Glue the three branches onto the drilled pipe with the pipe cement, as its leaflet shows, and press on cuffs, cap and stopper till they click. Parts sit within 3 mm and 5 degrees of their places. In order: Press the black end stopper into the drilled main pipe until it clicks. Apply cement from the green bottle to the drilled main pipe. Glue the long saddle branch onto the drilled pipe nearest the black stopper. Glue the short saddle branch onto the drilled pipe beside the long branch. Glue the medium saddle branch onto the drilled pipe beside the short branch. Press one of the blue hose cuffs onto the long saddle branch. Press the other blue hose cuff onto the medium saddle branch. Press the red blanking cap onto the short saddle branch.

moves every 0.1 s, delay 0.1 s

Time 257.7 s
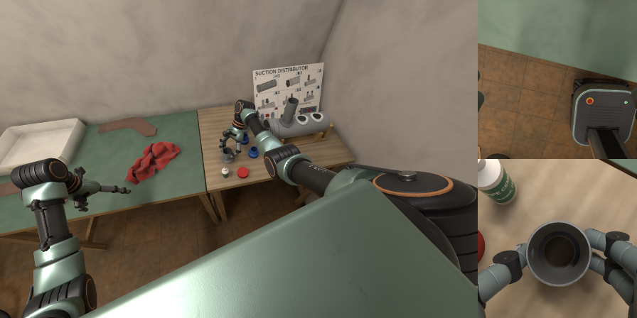C557 R486665370465587464428500569041t500471645i512529646m488530646e535605317 L372650303496600508591500541126t500575645i512426647m488426647e405619230 E476556

Rt500531487i500475492m500473491
hold
Rt500530488
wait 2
R501488499
R502477500500501500500
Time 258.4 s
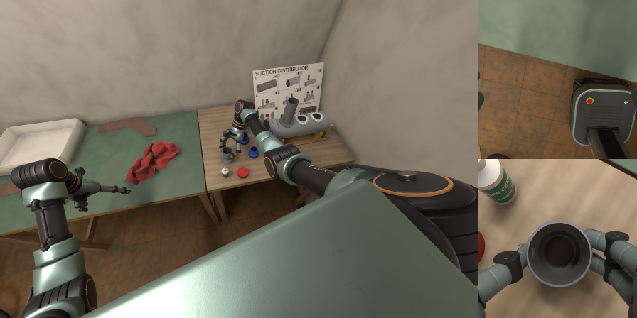C557 R486665370465587464428500569040t500472645i512528646m488530646e535606317 L372650303496600508591500541126t500575645i512426647m488426647e405619230 E476556

R510470508500507500500
R519467517499514499500
R529466526499521499500
R535468532499526499500
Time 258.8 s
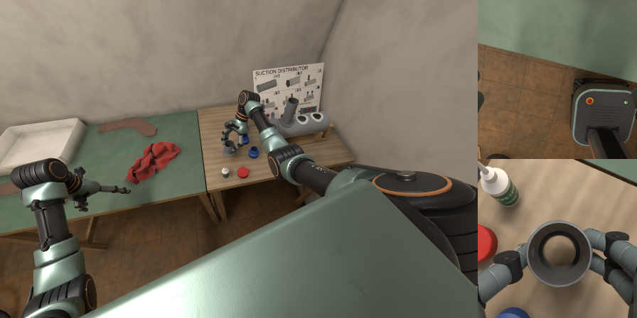C557 R492652376461587469439501579040t500472645i512528646m488530646e542605319 L373650303496600508591500541126t500575645i512426647m488426647e405619230 E476556

R540469534498528500500
R539469533498528501500
R540470532499530501500
R540470531500530502500
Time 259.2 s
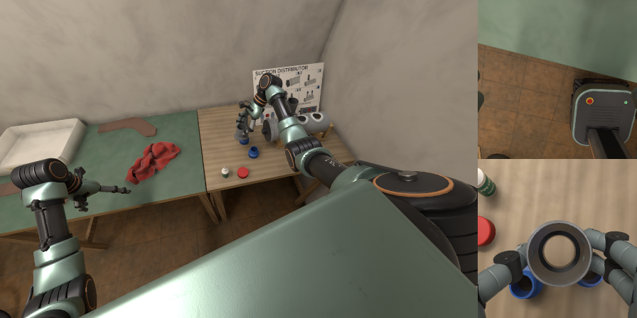C557 R508638392452586486479504598040t500472645i512528646m488530646e557601323 L372650303496600508591500541126t500575645i512426647m488426647e405619230 E476556

R541472530500530504500
R543472531499531505500
R544474530499531506500
R545475528500531507500
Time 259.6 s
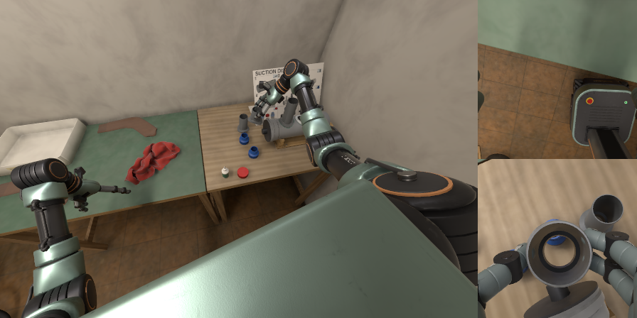C557 R527626407445583510525505597040t500472645i512528646m488530646e572596324 L372650303496600508591500541126t500575645i512426647m488426647e405619230 E476556

R546478525501530507500
R549480523501530507500
R552482519500530508500
R554485513499528507500
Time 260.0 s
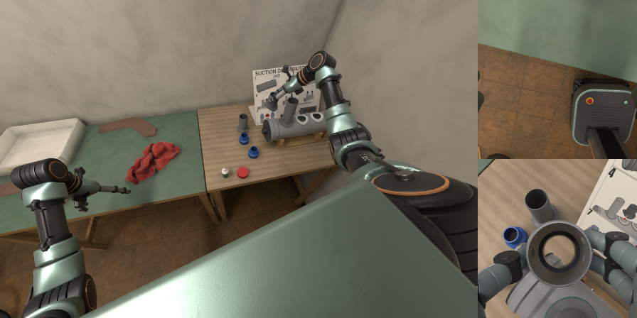C557 R548617419447577535565510575040t500472645i512528646m488530646e587592321 L372650303496600508591500541126t500575645i512426647m488426647e405619230 E476556

R555491505498525505500
R553497498497521502500
R547507487497515495500
R540517477496509489500
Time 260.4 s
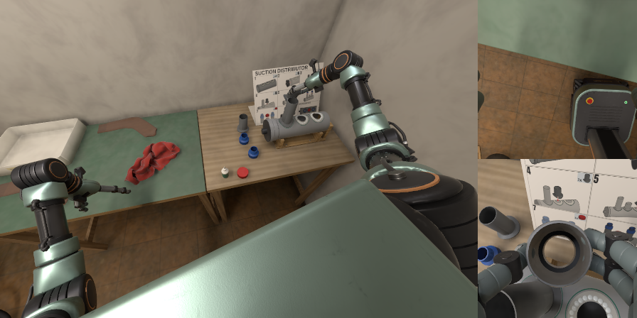C557 R572614421459576550587516547040t500472645i512528646m488530646e602587313 L372649303496600508591500541126t500575645i512426647m488426647e405619230 E476556

R525522473496503487500
R511523475496499487500
R502520480497498489500
R498513486498498493500
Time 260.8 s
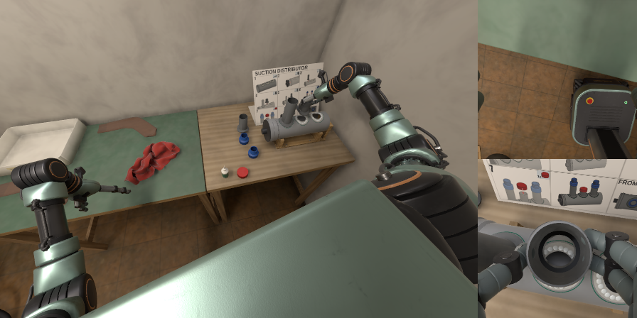C557 R582625411476585546590502543040t500472645i512528646m488530646e610586306 L372649303496600508591500541126t500575645i512426647m488426647e404619231 E476556

R498506492
hold
hold
hold
hold
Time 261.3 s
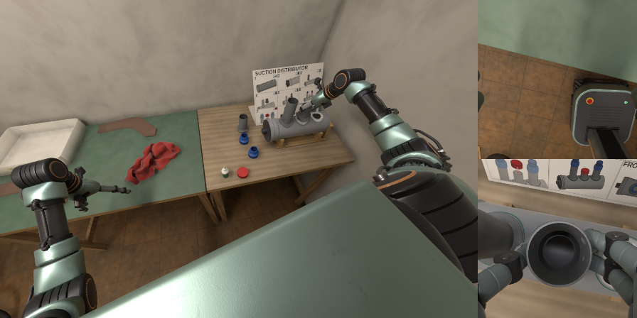C557 R581628409479587545589499545040t500472645i512528646m488530646e610586305 L372650303496600508591500541126t500575645i512426647m488426647e405619230 E476556

R498498498
hold
hold
hold
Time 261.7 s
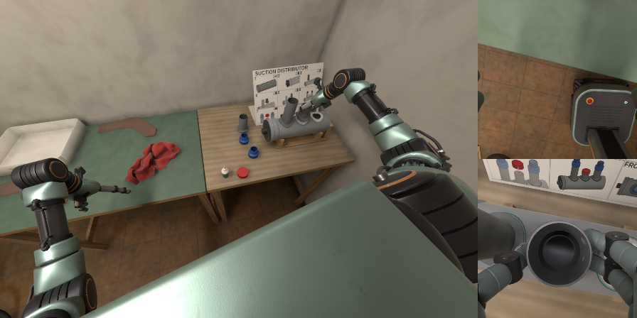C557 R581627409479587545589499545040t500472645i512528646m488530646e610586305 L372650303496600508591500541126t500575645i512426647m488426647e405619230 E476556

R500500498
R501502498500499500500
R501504498
R500504499
R500504499
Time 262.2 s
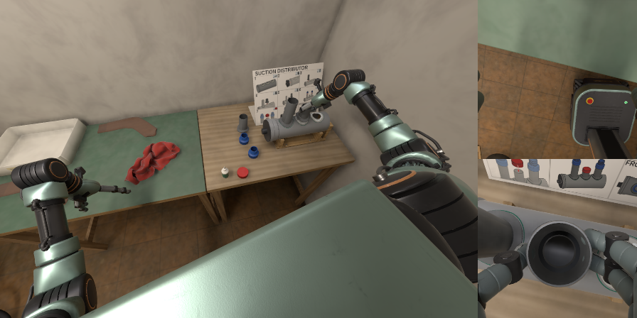C557 R581629408479587544589499545040t500472645i512528646m488530646e610587305 L372650303496600508591500541126t500575645i512426647m488426647e405619230 E476556

R500503498
R500504498
R500504498
R500504498
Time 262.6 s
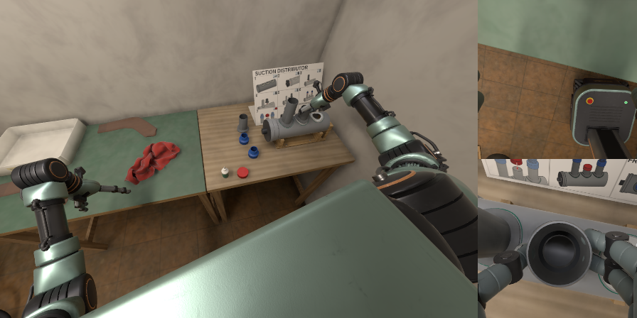C557 R581632409478587544589499545040t500472645i512528646m488530646e609588304 L372650303496600508591500541126t500575645i512426647m488426647e405619230 E476556

R500504499
R500504499
R499503498
R499504498
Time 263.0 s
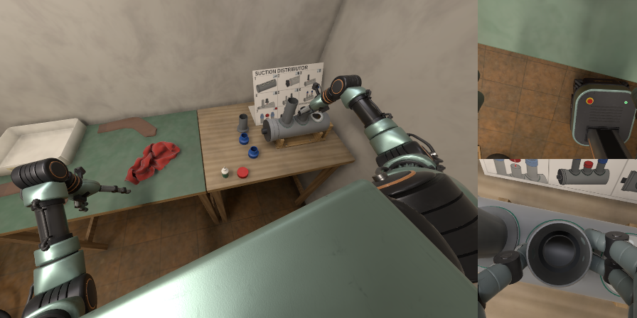C557 R581633409479587545589499545040t500472644i512528646m488530646e609589304 L372650303496600508591500541126t500575645i512426647m488426647e405619231 E476556

R500504498499500500500
R500499499500500500500
hold
hold
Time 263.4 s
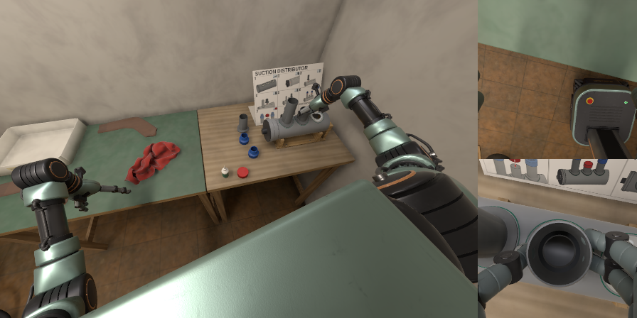C557 R581633409479587545589498545040t500472644i512528646m488530646e609589304 L372650303496600508591500541126t500575645i512426647m488426647e405619231 E476556

hold
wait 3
R500500499
R500501499
hold
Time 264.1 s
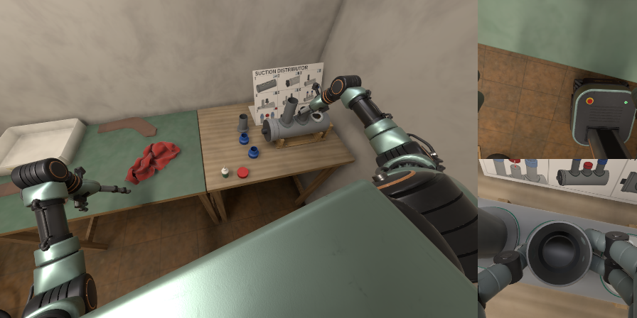C557 R581633409479587545589498546040t500472644i512528646m488530646e609589305 L372650303496600508591500541126t500575645i512426647m488426647e405619231 E476556

hold
hold
R500499498
R500497498
hold
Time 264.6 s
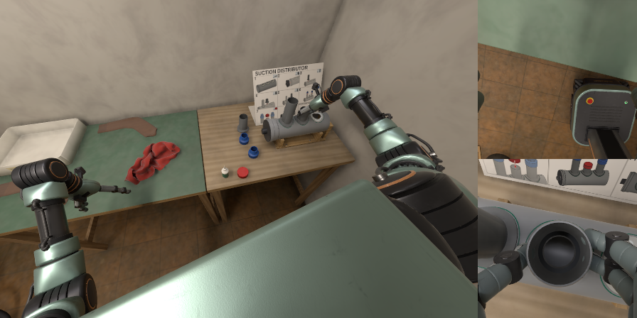C557 R581633409479587545589498545040t500472644i512528646m488530646e609589304 L372650303496600508591500541126t500575645i512426647m488426647e405619230 E476556

hold
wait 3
R500498499t500516496i500487497m500486497
R500499499t500501500i500499500m500499500
Rt500499500i500501500m500501500
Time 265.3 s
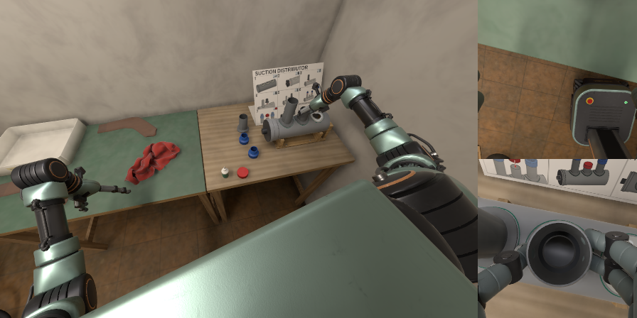C557 R581633409479587545589498546041t500471645i512529646m488530646e609589304 L372649303496600508591500541126t500575645i512426647m488426647e405619230 E476556

Rt500498500i500503500m500503500
Rt500497500i500503500m500503500
R500498498t500492500i500508500m500508500
R503489493t500488500i500510500m500509500
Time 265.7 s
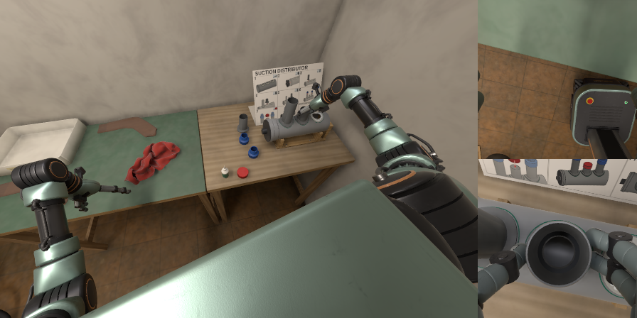C557 R581633409479587545589498545051t500466645i512533647m488535647e609589304 L372650303496600508591500541126t500575645i512426647m488426647e405619230 E476556

R505478491500501501500t500491500
R507470498500506504500i500505500
R505468510500511509500
R493467523500515514500
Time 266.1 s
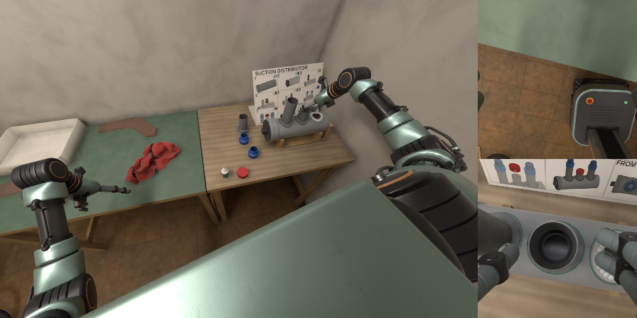C557 R584622410477585547593505537067t500457645i512541647m488542647e613582305 L372649303496600508591500541126t500575645i512426647m488426647e404619231 E476556

R479469530501515516500
R460480527504508511500
R446493519506499504500
R441504510507492496500
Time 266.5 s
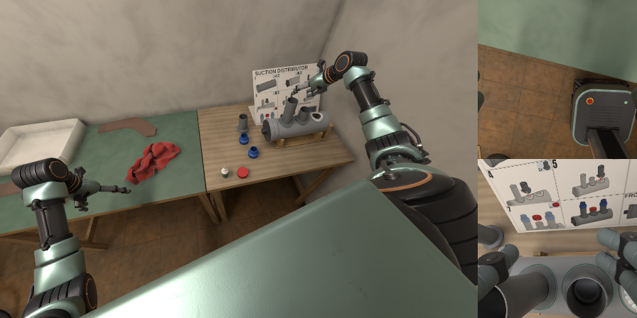C557 R568614421469579553594519527067t500457645i512542647m488542647e598590314 L372650303496600508591500541126t500575645i512426647m488426647e405619230 E476556

R440509505507488492500
R442516500507486491500
R444523497506486491500
R447529494505488494500
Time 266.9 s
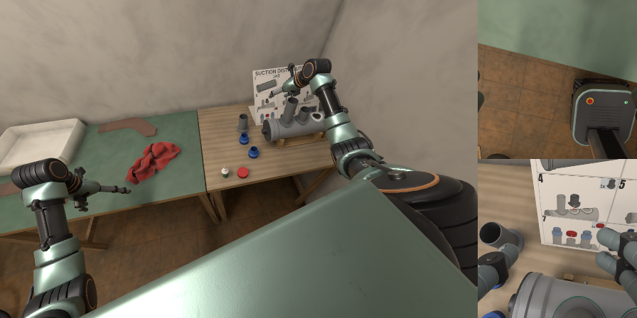C557 R542621423468577555588503547067t500457645i512542647m488542647e580601318 L372650303496600508591500541126t500575645i512426647m488426647e405619230 E476556

R451533492505490497500
R457538490504492500500
R461541489504494502500
R469537489504496503500
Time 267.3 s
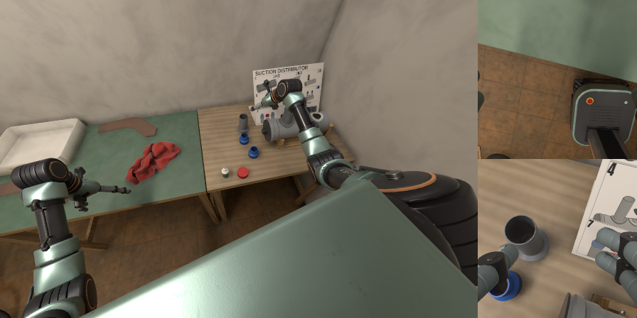C557 R522637419462574555582499558067t500457645i512542647m488542647e567611312 L372650303496600508591500541126t500575645i512426647m488426647e405619230 E476556

R475533489503497503500
R483522492503498503500
R489515494
R495508496
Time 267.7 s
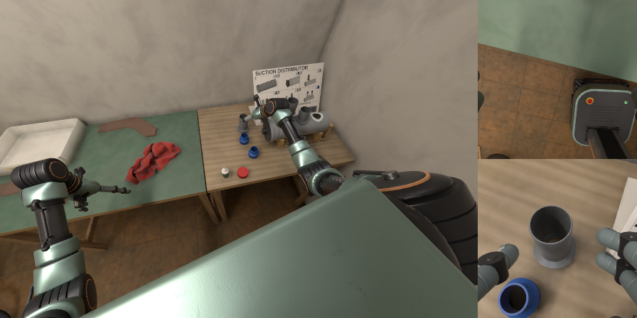C557 R513649416458571557580499560067t500457645i512542647m488542647e562616307 L372650303496600508591500541126t500575645i512426647m488426647e405619230 E476556

R499501498500500501500
R500498499
hold
hold
hold
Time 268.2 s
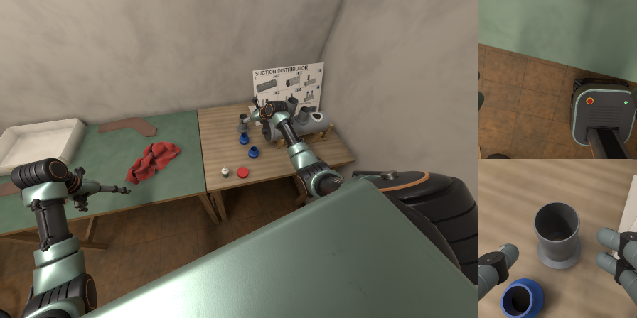C557 R513649416457571557580500560067t500457645i512542647m488542647e562616307 L372650303496600508591500541126t500575645i512426647m488426647e405619230 E476556

hold
R501499500
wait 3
R497505503t500503500i500498500m500498500
R494510507t500511499i500492499m500492499
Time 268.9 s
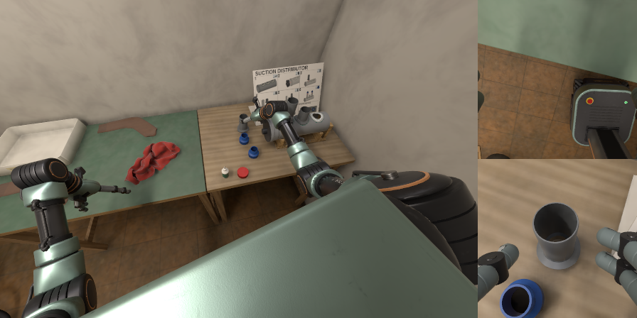C557 R513650416457571557580500560067t500457645i512542647m488542647e561616308 L372650303496600508591500541126t500575645i512426647m488426647e405619230 E476556

R493512509t500505500i500496500m500496500
R493512509t500499500i500500501m500500501
R493511508t500495501i500502501m500502501
R494509507
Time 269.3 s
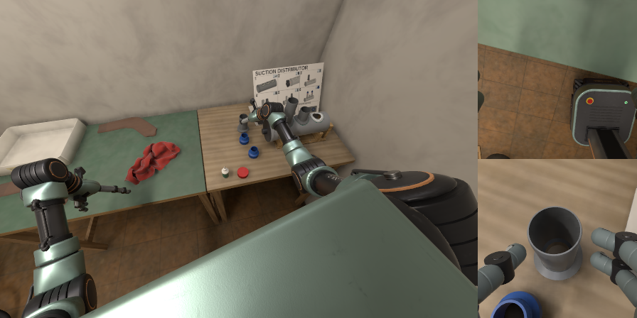C557 R510656421457571556580500560059t500462645i512538647m488538647e556614311 L372650303496600508591500541126t500575645i512426647m488426647e405619230 E476556

R495507506
R496506504
R498503502
hold
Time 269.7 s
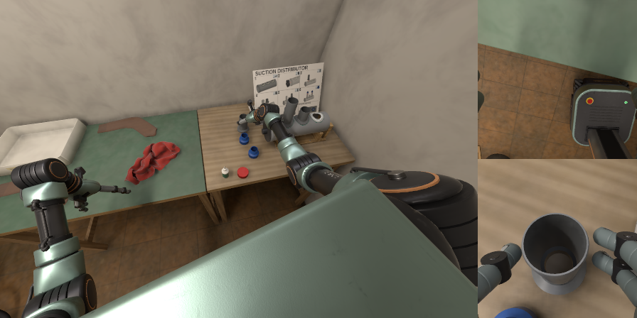C557 R507659424457571556580500560062t500459646i512539647m488539647e553612313 L372650303496600508591500541126t500575645i512426647m488426647e405619230 E476556

hold
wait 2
Rt500504500i500496500m500496500
Rt500512500i500488500m500488500
Rt500512500i500488500m500488500
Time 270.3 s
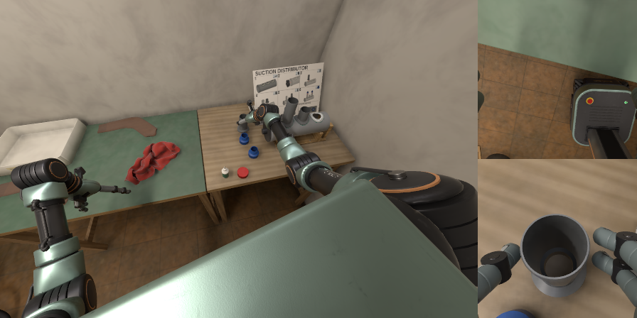C557 R507659424457571557580500560058t500462646i512537647m488537647e553612313 L372650303496600508591500541126t500575645i512426647m488426647e405619230 E476556

Rt500501499i500498499m500498499
Rt500509498i500493498m500492498
Rt500522493i500484495m500483495
R500499499t500533487i500475492m500475492
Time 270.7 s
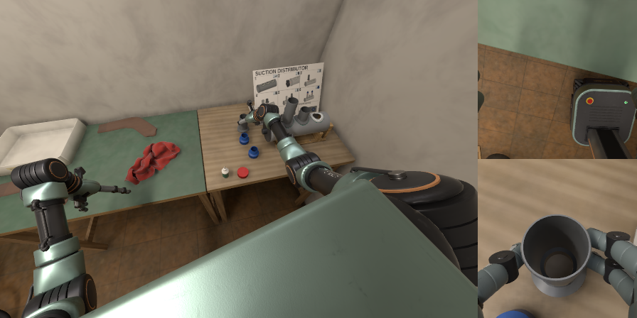C557 R507659424457571557580500560043t500469645i512528646m488530646e553612313 L372650303496600508591500541126t500575645i512426647m488426647e405619230 E476556

Rm500475492
Ri500476492m500474492
hold
hold
R501488499
